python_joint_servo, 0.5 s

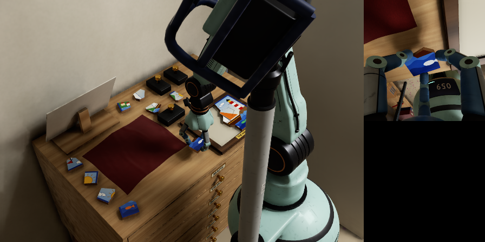R joints -1 11 141 1 24 136, 300 5 57, -1 1 -100, -73 -69 0, 45, tips 0 -31 147, 26 15 146, -27 15 147. Torso joints 314. Base. Camera -316 697 1027, 52 -51 -69, -70 -71 0
arm.servo_j([-0.009, 0.200, 2.454, 0.017, 0.413, 2.379])
arm.gripper.move(0.045)
arm.move_thumb(0.000, -0.031, 0.147)
arm.move_index(0.026, 0.015, 0.146)
arm.move_middle(-0.027, 0.015, 0.147)
torso.move(0.314)
base.move(0.000, 0.000, 0.000)

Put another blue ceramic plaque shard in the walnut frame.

arm.servo_j([0.386, 0.227, 2.436, 0.082, 0.406, 2.038])
arm.gripper.move(0.030)
arm.move_thumb(0.000, -0.025, 0.145)
arm.move_index(0.019, 0.011, 0.145)
arm.move_middle(-0.021, 0.009, 0.145)
